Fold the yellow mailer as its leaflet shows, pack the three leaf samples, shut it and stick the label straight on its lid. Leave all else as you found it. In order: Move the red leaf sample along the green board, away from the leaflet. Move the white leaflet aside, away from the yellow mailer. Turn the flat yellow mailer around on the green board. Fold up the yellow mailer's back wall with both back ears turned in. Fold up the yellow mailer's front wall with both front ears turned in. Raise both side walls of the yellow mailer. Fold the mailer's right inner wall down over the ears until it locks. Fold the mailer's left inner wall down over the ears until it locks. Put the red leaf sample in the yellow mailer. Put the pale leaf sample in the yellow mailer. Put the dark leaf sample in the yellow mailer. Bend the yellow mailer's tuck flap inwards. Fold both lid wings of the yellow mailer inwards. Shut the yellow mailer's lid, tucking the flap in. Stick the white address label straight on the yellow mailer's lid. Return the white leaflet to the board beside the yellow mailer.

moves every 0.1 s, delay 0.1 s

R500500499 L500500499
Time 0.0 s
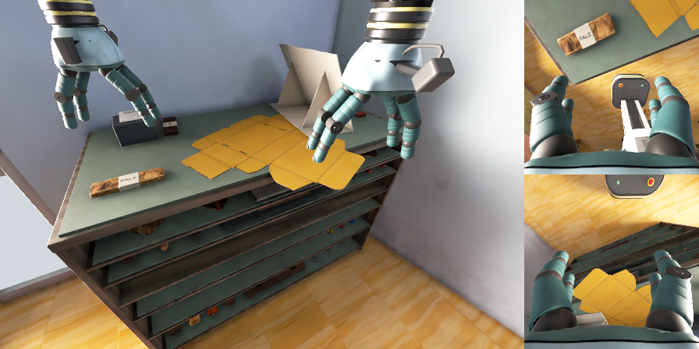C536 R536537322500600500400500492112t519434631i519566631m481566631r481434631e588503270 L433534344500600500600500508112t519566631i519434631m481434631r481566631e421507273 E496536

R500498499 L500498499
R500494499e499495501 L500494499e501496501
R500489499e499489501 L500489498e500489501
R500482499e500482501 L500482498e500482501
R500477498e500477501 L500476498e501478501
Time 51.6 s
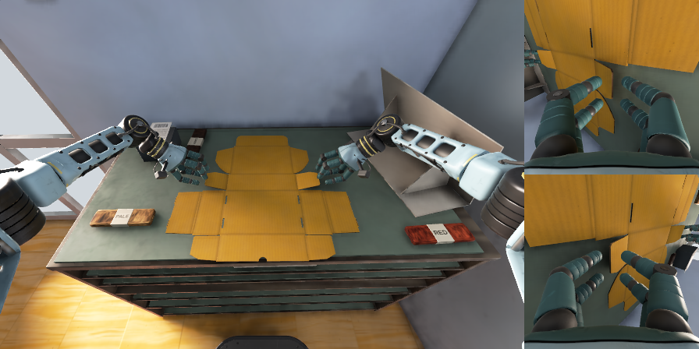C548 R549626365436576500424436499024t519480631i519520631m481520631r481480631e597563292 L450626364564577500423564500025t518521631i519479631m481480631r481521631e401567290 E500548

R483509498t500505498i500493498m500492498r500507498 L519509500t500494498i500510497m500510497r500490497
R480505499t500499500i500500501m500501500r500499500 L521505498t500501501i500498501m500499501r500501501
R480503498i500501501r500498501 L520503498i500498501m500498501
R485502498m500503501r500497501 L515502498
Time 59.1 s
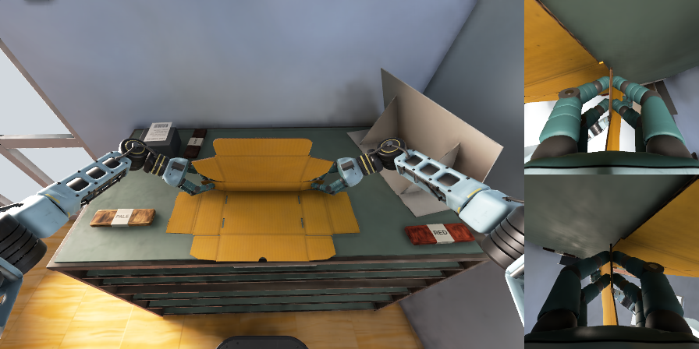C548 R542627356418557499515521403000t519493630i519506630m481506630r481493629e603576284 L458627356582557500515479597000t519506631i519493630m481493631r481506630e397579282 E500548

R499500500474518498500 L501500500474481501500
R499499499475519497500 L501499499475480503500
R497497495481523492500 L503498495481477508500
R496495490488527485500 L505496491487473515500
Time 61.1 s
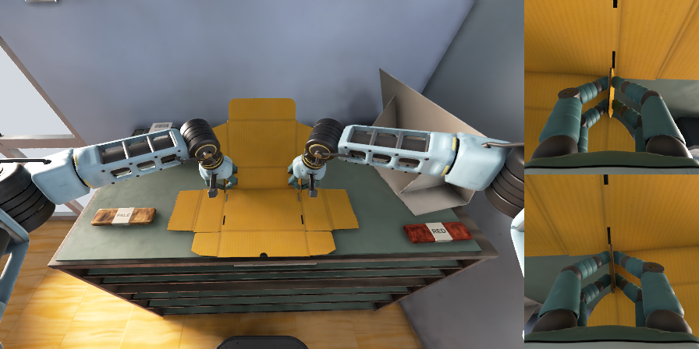C548 R528622357493596528401491506000t519493630i519506630m481507631r481494628e592553298 L472622356507596529401509494000t519505630i519492630m481492631r481505629e406563296 E500548

R489508512493526513500m501479489r501517490 L508509513493473487500m500525486r500481490
R488507508496519510500m501477488r501515492e495533499 L505507510496479490500e506513500
R492505506498515508500m501477489r501512494e496559492 L505506507498484492500t500487494m500529484r500486493e506526496
R495505505498514508500e492570487 L506505506499485492500e510544491
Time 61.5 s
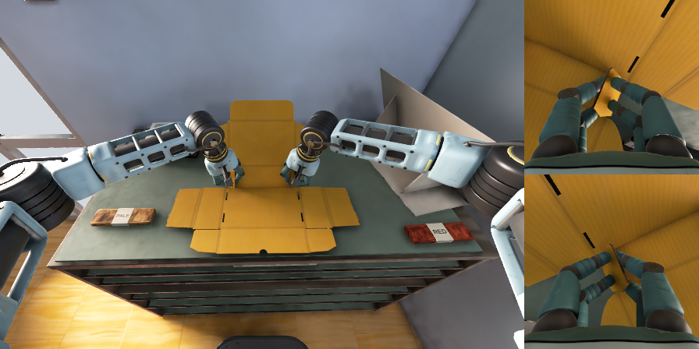C548 R524623359487597523409480536000t518492629i519507630m481511632r481498626e589558299 L475623359512597523409520463000t518506630i519491631m481487632r481501628e410565297 E500548

R496505506499514509500t501515493i500478487m500472484r500514493e487568484 L506505506499485490500t501485493m500530484r500483491e515554487
R493504508500519512500e474573479 L508505508500481487500e527568480
R491504511501526516500e455581472 L509505512501474483500e544577472
R490505514502532520500e438580465 L510506514503467480500e561578465
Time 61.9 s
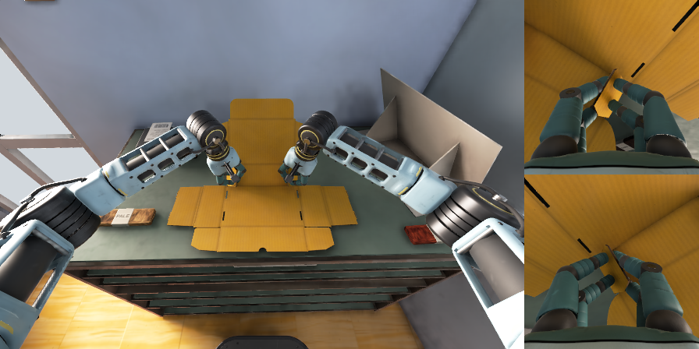C548 R522623361486596524416476549001t516488630i519505630m481513633r481496627e584580295 L476623361513596523416524451001t516510631i519493631m481485633r481503628e416580294 E500548

R491505514504536522500e427568461 L509507514504463478500e571567461
R495506509504531518500e438547466 L505508509504468481500e561547466
R499506503503521513500e461527476 Le539527476
Ri500485490m500474486 L499503501501488492500t503479490r500484491
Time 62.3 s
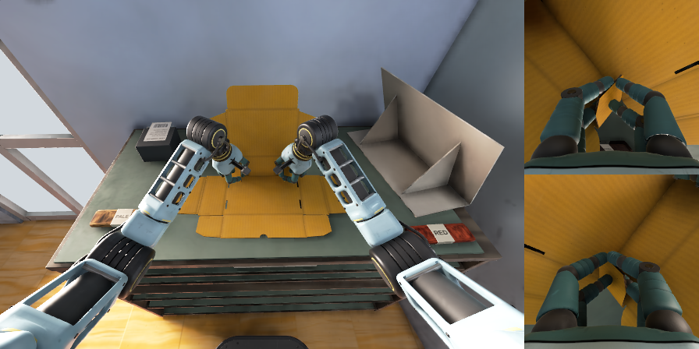C548 R519623366478592533442461571000t517490630i519500628m481511632r481495628e563601284 L480624365520592533442538429001t516512632i519495630m481486632r481502628e436602283 E500548

R502504500501505504500t501515493m500473486r500518491
hold
hold
Rm500473485 L499499499500498494500
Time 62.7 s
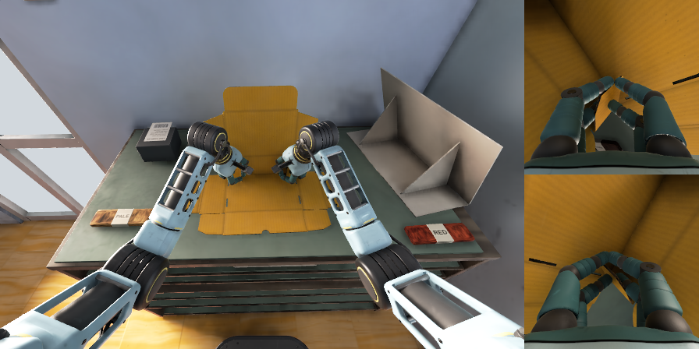C548 R519624366478591536449458575000t518492630i519502628m481511632r481494628e559604282 L480625366519591536449540424000t517512632i519495630m481486632r481502628e441604281 E500548

hold
hold
R500499499500500500500t500510496i500490494m500479490r500512495 L500499499500500500500
Rt500503499i500499499m500489496r500503500
Rt501500500i500503501m500492497r500500501
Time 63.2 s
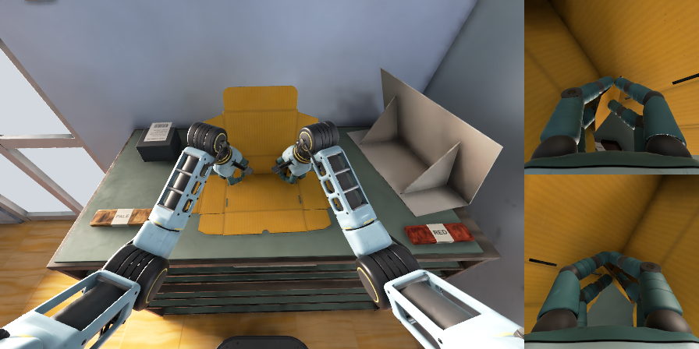C548 R519624366478591536449458575000t518492630i519502629m481511632r481494628e559604282 L479625366518591536448540425000t517511632i519495630m481486632r481502628e441604281 E500548

Ri500502500 L500499499t501480491i501520487m501529486r501484492
hold
R500501499t500503498i500497498m500489495r500504499
R500503499500502503500t500509496i500488494m500480491r500512495 L500499499500498493500
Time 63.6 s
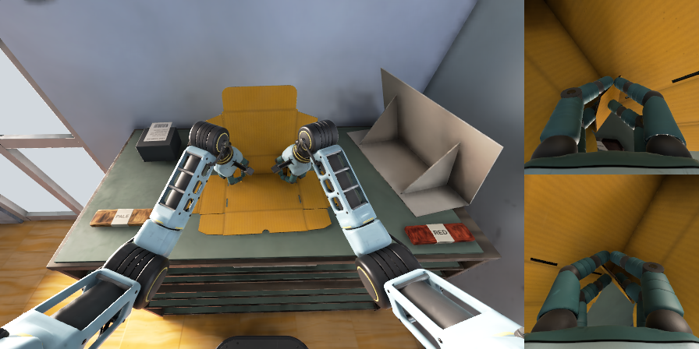C548 R519624366479591536448459575000t519491630i519505629m481512632r481492629e559604282 L479625366517592536447539425000t517511632i519495630m481487632r481502628e441604282 E500548

R501504499500502505500t500513493i500481489m500473485r500520490 L499499500500497489500t501480490i501521486m501529485r501484491
R503503497497494502500t500508496i500488494m500479490r500513494 L497498498497505492500i501520487m501529486r501485492
R505501495494482496500t500501500i500499500m500489496r500504499 L494497496494516499500i501520487m501530485r501485492
R507500494492473491500t500498501i500502501m500492497r500501500e513481519 L492495495492526505500
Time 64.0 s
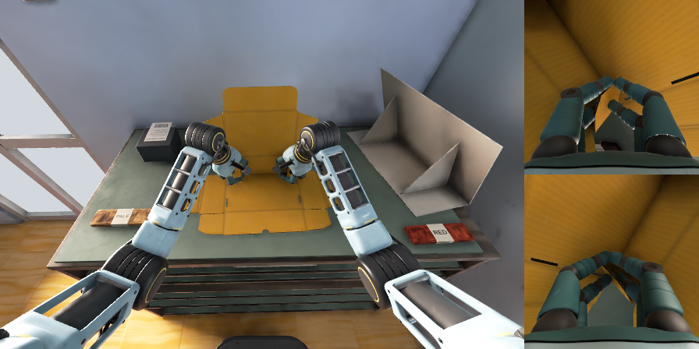C548 R519624366477591533446459574000t519493629i519504628m481511632r481493629e559604282 L479625366521592534446540426000t516511632i519495630m481486632r481502628e440604281 E500548

R509499494492468488500e518475523 L491495494492531508500i501521486m501529486r501485492e480476522
R511499494494466486500e521473523 L490495494494534511500i501521486m501527487r501485492e475472523
R512498494496465486500t500504498i500494497m500487494r500506498e522471521 L488496494496534512500t501482491i501522486m501526487r501484492e473471522
R513498494498465486500t500510495i500485492m500479489r500514493e522472518 L487496495498535513500i501522486m501525487r501483491e478474517
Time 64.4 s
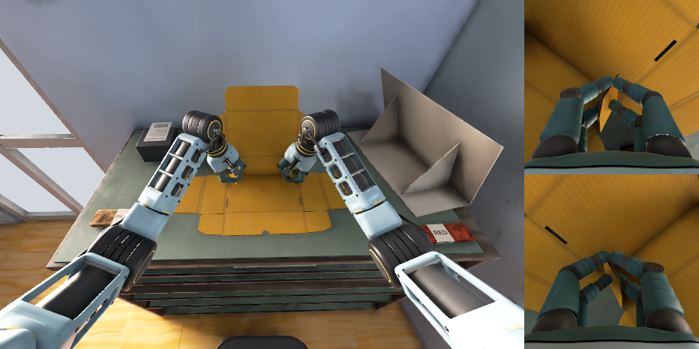C548 R522624364481597518418474551000t519491630i519506629m481509631r481493629e564597288 L476624363519596519419526448000t517509631i519494630m481489632r481502628e435598287 E500548

R514497495500465486500t500513493i500482489m500476486r500519490e521474514 L486497496500535513500i501521486m502525487r501482490e479475514
R514497496503465487500t500507496i500489494m500483491r500513494e519481509 L486497497503535513500i502520487m502524487r502481489e480480509
R515498498505464488500t499500500i500500499m500493497r500503499 L485498497506535512500i502520488m502524487r502481489
R515498499508464494500t500498501i500503501m500496498r500500501 L484498498509535506500i502519488m502523487r502481489
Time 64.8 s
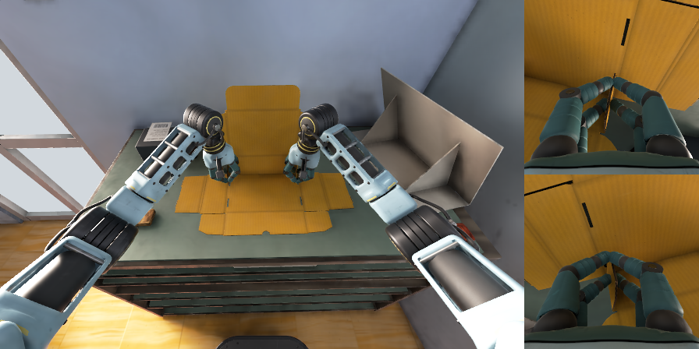C548 R527624362491599514402489514000t519492629i519503628m481507631r481493629e572589293 L472623362510599514402512485000t517508631i519495629m481490632r481503629e427590292 E500548

R516498500509465501500t500498501r500501500 L484499500510535499500i502519489m502523488r502480488
R512499500507474504500 L488499500508526496500i502519489m502523488r502479487
Rt500504498i500494497m500490495r500509496 L493499500i502519489m502523488r502479487
Rt500511495i500485492m500482490r500517491 Li502519490m502523488r502480488
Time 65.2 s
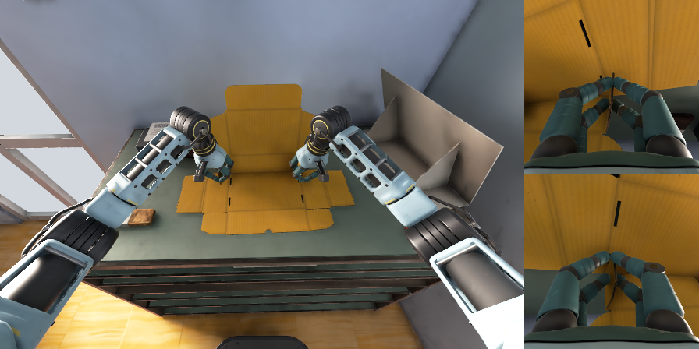C548 R532623363486597519403491477000t519490630i519506629m481507631r481491630e580588291 L467623363515597519403511522000t517508631i519495629m481491632r481504630e419589290 E500548

Rt500513493i500482489m500478487r500521488 Li502519490m502523488r502480488
Rt500507497i500489495m500484492r500514493 L500500499i502519489m502523488r502480487
Rt500500501i500499500m500494498r500504499 Li502519489m503523488r502479487
Rt500498501i500503501m500497499r500501500 Li502519489m503523488r502479487
Li503519489m503523488r503479487
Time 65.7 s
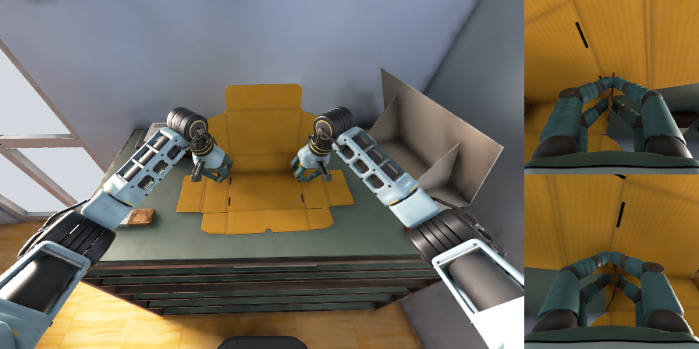C548 R532623363485597519404490475000t519491630i519504628m481507631r481491630e581588290 L466623363516597519404511524000t517508631i519495629m481491632r481504630e418589289 E500548

Lt500486493i502516491m502520490r502482489
Rt500498500i500502501m500499499r500501499 Lt500494498i501507497m501508497r501492496
Rt500495501i500507502m500504500r500497500 Lt500501500i500499500m500499500r500501500
Rt500492501i500511502m500509500r500493500 Lt500503500i500497500m500497500r500503500
Rt500493501i500510501m500509500r500493501 Lt500504500i500496500m500496500r500504500
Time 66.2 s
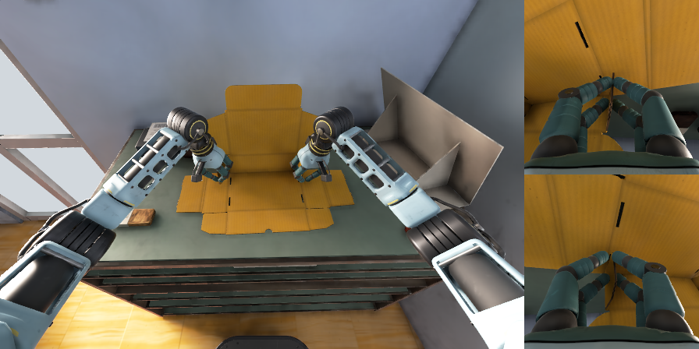C548 R532623363485597519404490475006t519487630i519510630m481509631r481489630e581588290 L467623363516597519404511524000t517510632i519493629m481489632r481506630e418589289 E500548

Lt501508499i500490501m500493499r500510500
Li500490501r500511500
Lt501504499i500494501m500497499r500508500
Rt500501500 Lt501501500i500498501r500503501
